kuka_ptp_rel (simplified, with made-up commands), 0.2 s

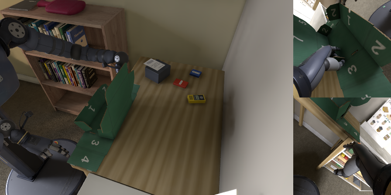R joints 16 29 -91 128 -32 -96 84, 272 -39 728, 18 1 -98, 98 5 18, 96, tips 18 7 125, 24 117 119, 5 136 114, -10 40 66, -21 39 60. L joints 22 46 -18 92 79 -84 -80, 493 309 794, 18 8 -98, 2 100 8, 23, tips 17 -54 120, 19 -117 119, 3 -66 121, -13 -81 122, -27 -90 109. Torso joints 661. Base. Camera 802 -321 1505, -19 68 -71, 97 26 -1

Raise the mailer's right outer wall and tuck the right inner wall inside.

R: GRIP(95.6)
R: SET_middle({middle_x 0.0, middle_y 4.5, middle_z -2.2})
L: GRIP(7.4)
